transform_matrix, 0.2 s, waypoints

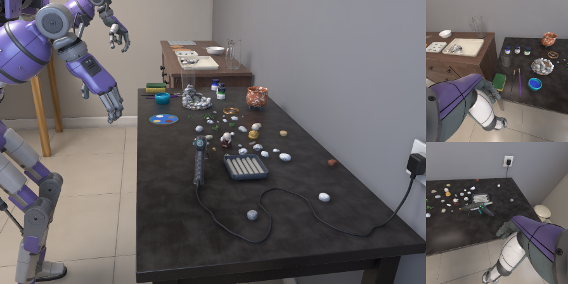R 373 -410 213, -8 47 -88, 78 -51 -35, 84, tips 15 -3 124, 21 96 125, 4 96 125, -12 97 122. L 371 413 216, -8 -46 -88, -79 -51 34, 42, tips 15 -18 125, 24 -75 125, 6 -75 125, -10 -40 66. Base. Camera 483 -1350 506, 17 90 -39, 98 -17 3
right matrix: 0.614 0.785 -0.083 0.373 0.720 -0.514 0.466 -0.410 0.323 -0.346 -0.881 0.213; gripper: 0.084; thumb: 0.015 -0.003 0.124; index: 0.021 0.096 0.125; middle: 0.004 0.096 0.125; ring: -0.012 0.097 0.122
left matrix: 0.612 -0.787 -0.081 0.371 -0.723 -0.514 -0.462 0.413 0.322 0.341 -0.883 0.216; gripper: 0.042; thumb: 0.015 -0.018 0.125; index: 0.024 -0.075 0.125; middle: 0.006 -0.075 0.125; ring: -0.010 -0.040 0.066
base: 0.000 0.000 0.000

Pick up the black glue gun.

right matrix: 0.647 0.747 0.148 0.408 0.647 -0.642 0.411 -0.414 0.403 -0.170 -0.899 0.184; gripper: 0.083; thumb: 0.015 -0.002 0.124
left matrix: 0.611 -0.788 -0.078 0.371 -0.722 -0.514 -0.463 0.413 0.325 0.339 -0.883 0.216; ring: -0.010 -0.041 0.066
base: 0.000 -0.001 0.000
